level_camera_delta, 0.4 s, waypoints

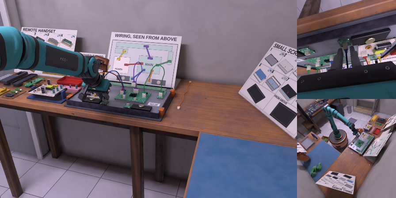R -206 486 1024, 17 82 54, -95 0 31, 20. Base. Camera 1347, 0 44 90, 100 1 0

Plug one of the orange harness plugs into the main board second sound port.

R496459457498500501500 B500500500
